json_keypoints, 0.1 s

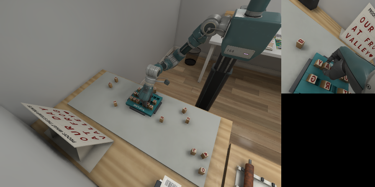R 493 -349 890, -5 2 -100, 100 -4 -5, 8, tips 15 29 124, 16 59 126, 7 45 63, -10 43 56, -22 42 51. Base. Camera 946 -89 1572, -56 -38 -74, -52 85 -4
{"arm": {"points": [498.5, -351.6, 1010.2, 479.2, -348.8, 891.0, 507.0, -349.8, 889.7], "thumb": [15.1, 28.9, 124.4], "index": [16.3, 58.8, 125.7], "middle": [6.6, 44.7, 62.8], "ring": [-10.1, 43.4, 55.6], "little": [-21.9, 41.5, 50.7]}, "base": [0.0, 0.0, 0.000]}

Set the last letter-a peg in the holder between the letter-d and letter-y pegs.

{"arm": {"points": [498.5, -352.1, 1005.4, 483.2, -349.5, 886.0, 503.1, -350.3, 885.1], "thumb": [16.3, 41.5, 121.3], "index": [18.1, 46.1, 121.5], "middle": [6.6, 44.7, 63.1], "ring": [-10.3, 43.7, 55.3], "little": [-21.4, 41.1, 51.4]}, "base": [-0.1, -0.2, 0.000]}
